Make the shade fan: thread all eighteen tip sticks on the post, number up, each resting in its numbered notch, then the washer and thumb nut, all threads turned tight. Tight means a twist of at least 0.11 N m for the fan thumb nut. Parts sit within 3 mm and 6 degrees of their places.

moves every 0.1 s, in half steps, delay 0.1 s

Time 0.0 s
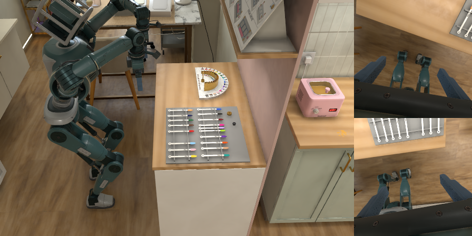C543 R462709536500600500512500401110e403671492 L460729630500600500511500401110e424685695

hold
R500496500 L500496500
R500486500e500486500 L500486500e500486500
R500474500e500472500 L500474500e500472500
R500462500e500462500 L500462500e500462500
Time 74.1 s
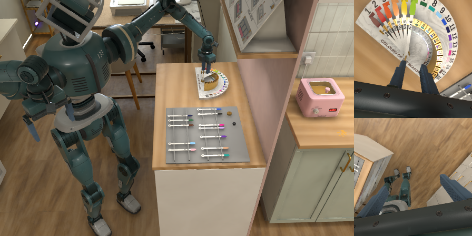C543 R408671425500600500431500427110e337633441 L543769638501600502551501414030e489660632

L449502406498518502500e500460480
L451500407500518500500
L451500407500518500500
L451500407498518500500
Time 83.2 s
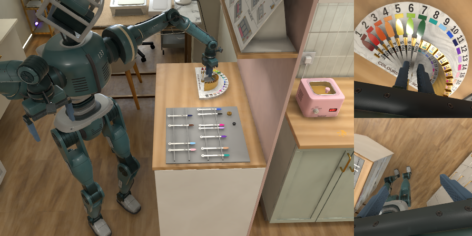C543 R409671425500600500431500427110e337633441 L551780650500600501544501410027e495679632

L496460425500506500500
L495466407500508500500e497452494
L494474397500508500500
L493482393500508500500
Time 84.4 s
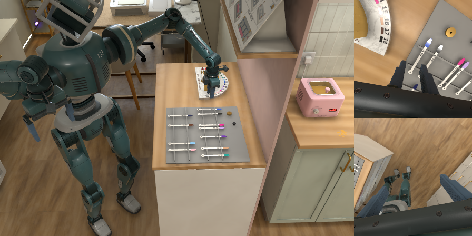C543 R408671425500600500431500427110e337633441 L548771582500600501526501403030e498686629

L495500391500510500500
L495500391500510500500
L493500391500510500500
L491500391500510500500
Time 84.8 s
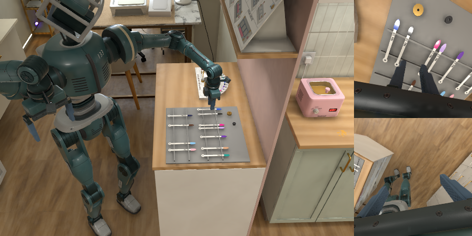C543 R409671425500600500431500427110e337633441 L547771558500600501519501402030e502711617

L493502389500510500500
L493504391500510498500
L493508393500510498500
L493512391500508500500
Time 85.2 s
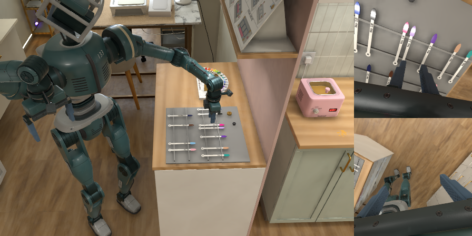C543 R408671425500600500431500427110e337633441 L545772534501600501511501401030e506722597

L493516393498508500500
L493522395498510500500
L494530397500510500500
L493538409500508500500
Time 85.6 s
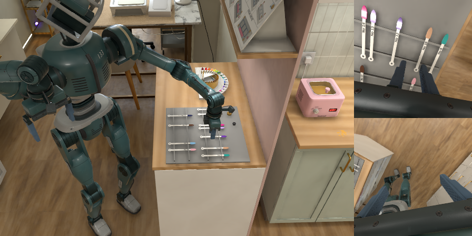C543 R408671425500600500431500427110e337633441 L544777510500600501505501400030e507726575

L494544425498506498500
L497542453498504498500
L498532478
L501518492
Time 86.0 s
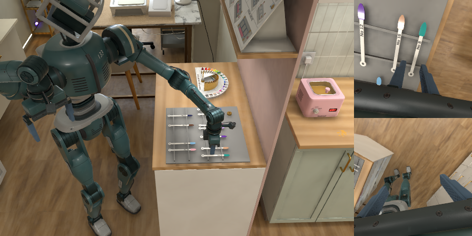C543 R408671425500600500431500427110e337633441 L543785499501600501501501400030e504727563

hold
hold
L500500502
L500502502500500500490
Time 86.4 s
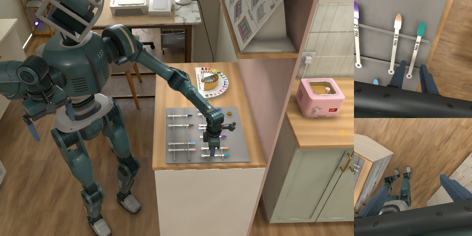C543 R408671425501600500431500427110e337633441 L543786499501600500501500400030e504728563

L500508500
L500516500
L500522500
L500522500
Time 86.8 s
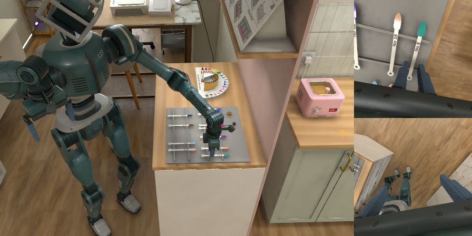C543 R408671425501600500431500427110e337633441 L543789499501600500501500400020e503728562

L500516500
L500510500
L500506500
L500504500
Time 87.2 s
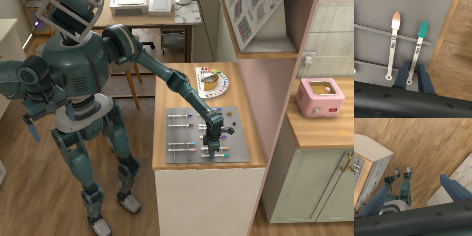C543 R408671425501600500431500427110e337633441 L543792499501600500501500400020e503729561

hold
hold
L500500500500500500480
hold
hold
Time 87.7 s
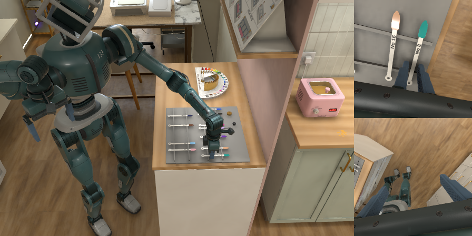C543 R408671425501600500431500427110e337633441 L543792499501600500501500400009e503729561

hold
hold
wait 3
L502482504
L501464514
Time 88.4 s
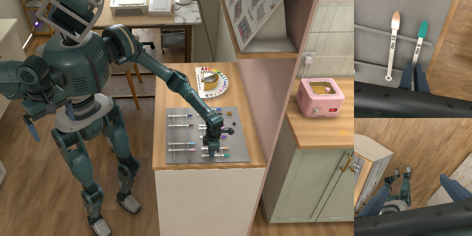C543 R408671425501600500431500427110e337633441 L543792499501600501501501400007e503729562

L502450536500498500500
L504446561500496502500
L506450581500496502500e518484584
L506456595500496500500
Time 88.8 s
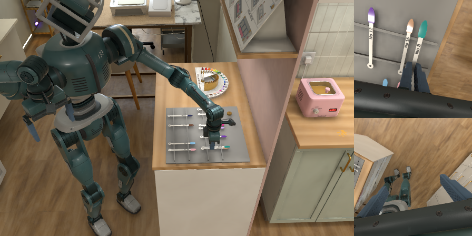C543 R408671425501600500431500427110e337633441 L544781509501600500503500400007e506727576

L506466601502494500500
L508472603502494502500
L507478605500494502500
L507484605500494502500
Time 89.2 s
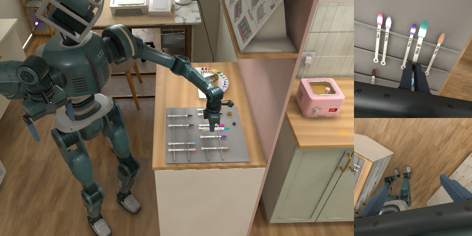C543 R408671425501600500431500427110e337633441 L545773531501600500507500400007e506722597

L507488605500494500500
L507490605500494500500
L507494607502494500500
L507498607502494502500
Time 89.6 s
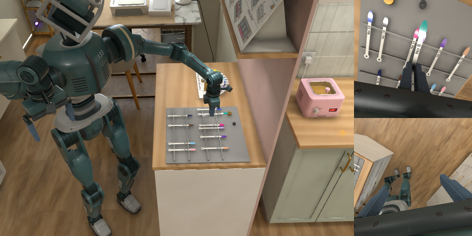C543 R408671425501600500431500427110e337633441 L546771554501600500511500401007e502711617

L507500607500494502500
L507500607500494500500
L507500607
Re500500500 L507498605500496500500e495368514
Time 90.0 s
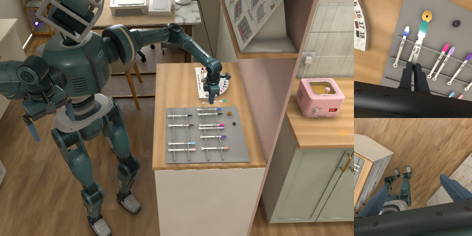C543 R408671425501600500431500427110e337633441 L548771578500600501516501401007e498688629

L507498605500494500500e494392499
L511498608500492500500
L507500607500494500500
L507500607500494500500
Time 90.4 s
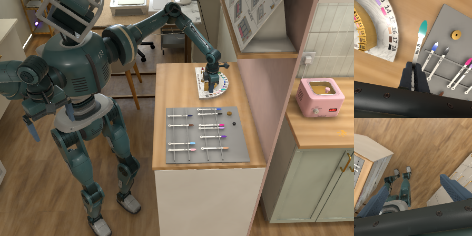C543 R408671425501600500431500427110e337633441 L549771602500600501520501402007e496669629

L507502605500494500500
L507504605500494500500
L507502607502496500500
L505502605502496500500
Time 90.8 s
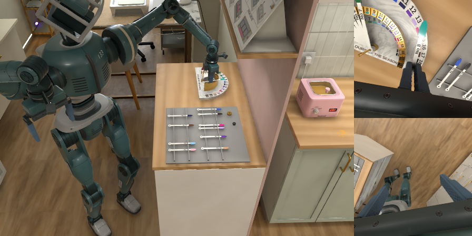C543 R408671425501600500431500427110e337633441 L551771625500600500524500403007e494667631

L504506597500494500500
L505506585
L504506563502498500500
L502504540502498500500
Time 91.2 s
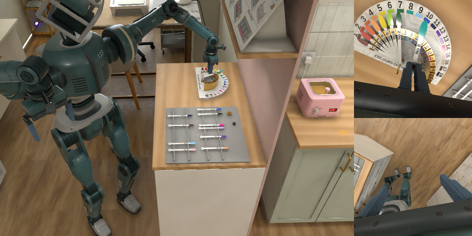C543 R408671425501600500431500427110e337633441 L552771646500600501527501404007e493672632

L502504520
L501504510
hold
hold
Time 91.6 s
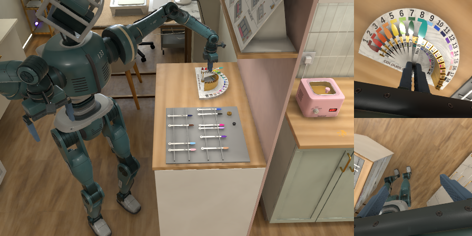C543 R408671425501600500431500427110e337633441 L552772650500600501528501404007e494674632

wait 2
L500502500
L500506500
L500510500
L500512500
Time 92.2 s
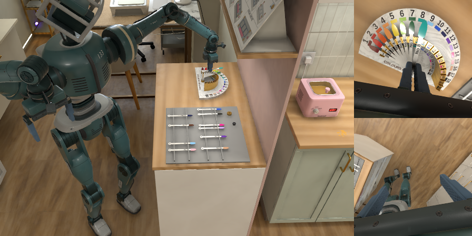C543 R408671425501600500431500427110e337633441 L552773650500600501528501404007e494675632

L500514500
L500516500
L500518500
L500520500
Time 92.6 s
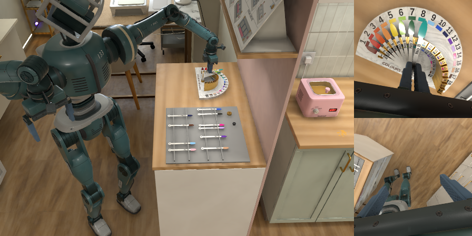C543 R408671425501600500431500427110e337633441 L552776650500600501528501404007e495677632

L500522500
L500518500
L500516500
L500512500
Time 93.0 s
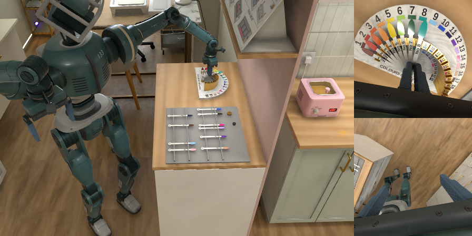C543 R408671425501600500431500427110e337633441 L552781650500600501528501404007e495681632

L500510500
L500506500
L500504500500500500510
L500502500500500500507
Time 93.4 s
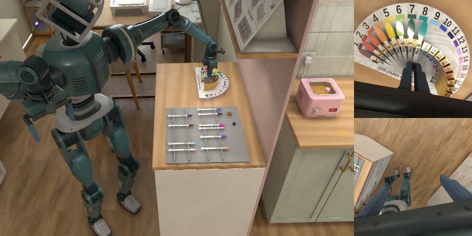C543 R408671425501600500431500427110e337633441 L552783650500600501528501404007e496682632

hold
hold
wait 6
Le495504508
L500498498500500500516
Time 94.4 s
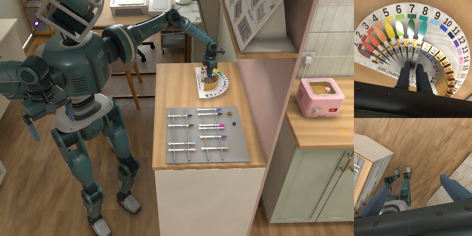C543 R408671425501600500431500427110e337633441 L552783650500600501528501404014e495682632

L499486490
L491472485
L484462460500502500500
L475462433500504500500e474446513
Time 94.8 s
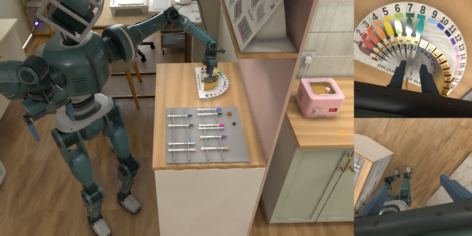C543 R409671425500600500431500427110e337633441 L551779647500600501528501404030e493676634

L467466414500506500500
L464474404500506500500
L462482400500506500500
L462490398498506500500
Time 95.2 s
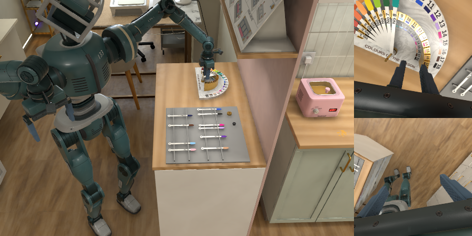C543 R408671425500600500431500427110e337633441 L544772628501600502524501403030e489666635

L460494399498506502500
L462498400500506502500
L462500400500506500500
L460502397500506500500
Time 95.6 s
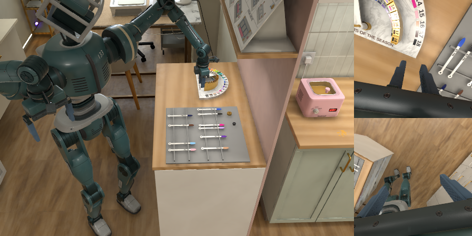C543 R408671425500600500431500427110e337633441 L536771605501600501519501402030e490665633

L462500400498506502500
L462500400498506502500
L462500398500504500500
L462500398500504500500
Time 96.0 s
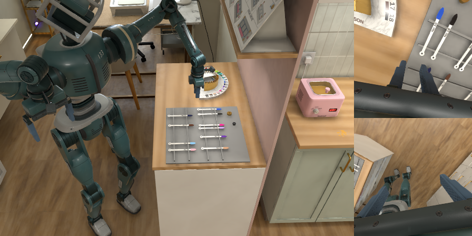C543 R408671425500600500431500427110e337633441 L527771583500600501514501401030e494673632

L462500398500506500500
L462502398498506500500
L460504399498506500500
L460508399500506500500
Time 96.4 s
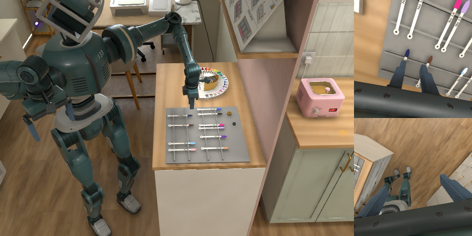C543 R408671425500600500431500427110e337633441 L519771560501600500510500401030e500694626

L462512400500506500500e523604432
L462516400500506500500
L462522400500508500500
L464530404
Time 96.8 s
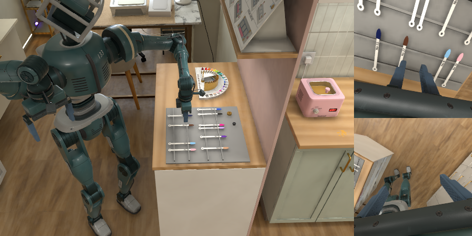C543 R408671425500600500431500427110e337633441 L511774538501600501506501400030e504716609

L467538414500506502500
L471544429
L483542454498502500500
L492534477498502498500
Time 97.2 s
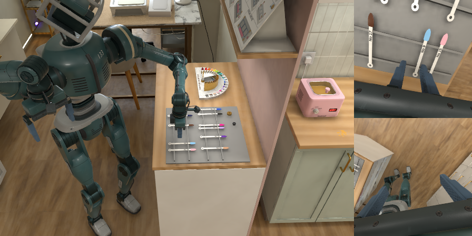C543 R408671425500600500431500427110e337633441 L504783520500600501502501400030e503728594

L497520494
hold
hold
L500500500
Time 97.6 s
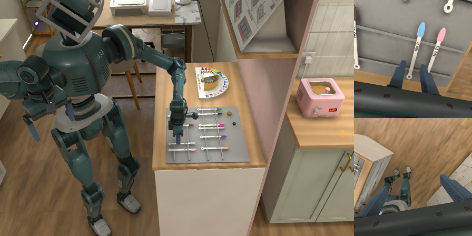C543 R408671425501600500431500427110e337633441 L504786519501600500501500400030e502729593

L500502500500500500490
L500508500
L498514500
L498518500
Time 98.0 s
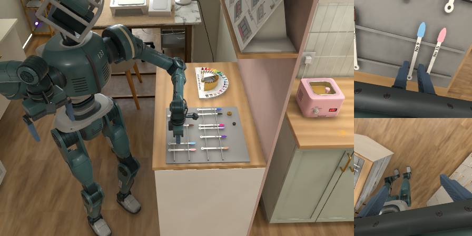C543 R408671425501600500431500427110e337633441 L503788519501600500501500400020e502730593

L500520500500500502500
L500518500
L500512500
L500506500
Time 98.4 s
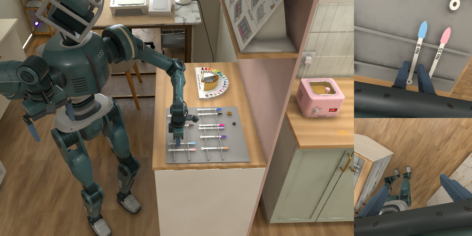C543 R408671425501600500431500427110e337633441 L503792519500600500501500400020e501731593

L500504500
hold
hold
L500500500500500500480
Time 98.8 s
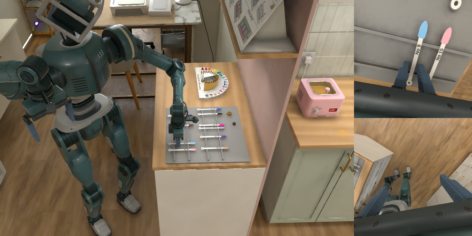C543 R408671425501600500431500427110e337633441 L503792519500600500501500400020e501731593

hold
hold
hold
hold
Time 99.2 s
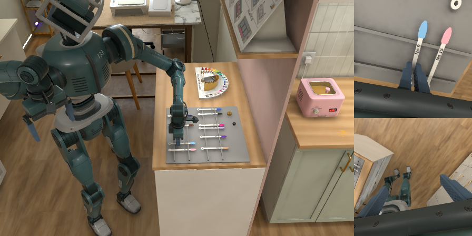C543 R408671425501600500431500427110e337633441 L503792519500600500501500400007e501731593

hold
L502482504
L505464513
L513452533
L522446557
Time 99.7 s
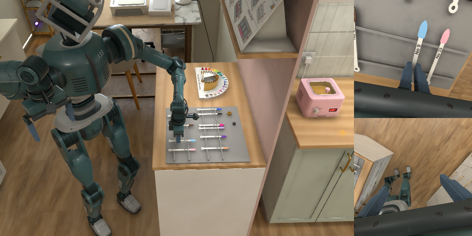C543 R408671425501600500431500427110e337633441 L505786522500600500501500400007e502727597

L528450575500498500500
L533456586
L537464592500498500500
L536472596
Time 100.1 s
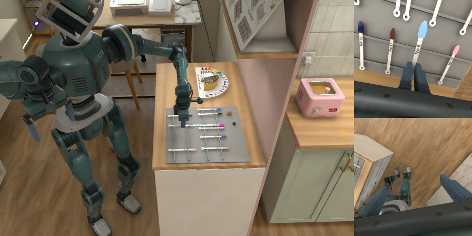C543 R408671425501600500431500427110e337633441 L512776541501600500503500400007e503713615

L538478598502498500500
L538482596502496500500
L538486596
L540490599500498500500
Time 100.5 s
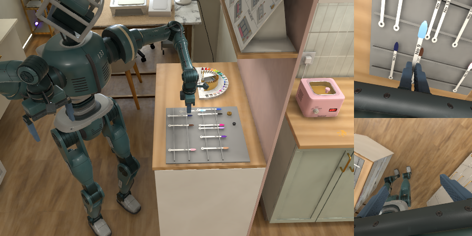C543 R408671425501600500431500427110e337633441 L520771562500600501504501400007e499690628

L540494601500498500500
L540496601500496500500e474418515
L538498598
L538500598500498500500
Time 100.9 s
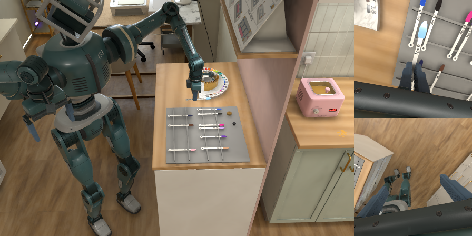C543 R408671425501600500431500427110e337633441 L528770584500600500506500400007e493670632

L538500600
L538500600502498500500
L538500598
L538502596500498500500
